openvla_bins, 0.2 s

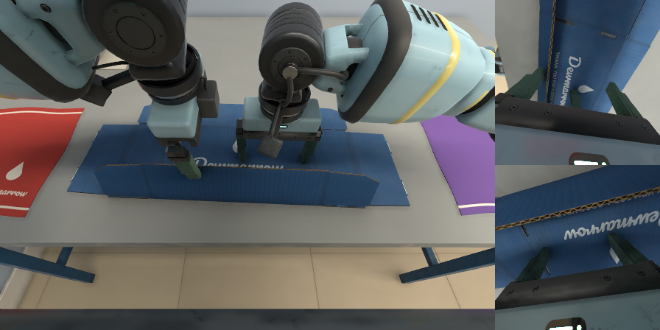R 50 -18 431, 0 55 84, -100 -3 2, 105. L -81 -43 371, 1 42 91, 3 -91 41, 110. Base. Head 0 56. Camera 362, 0 -56 -83

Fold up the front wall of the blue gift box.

128 128 128 128 128 128 244 128 129 126 128 128 128 254 128 128 128 128 128
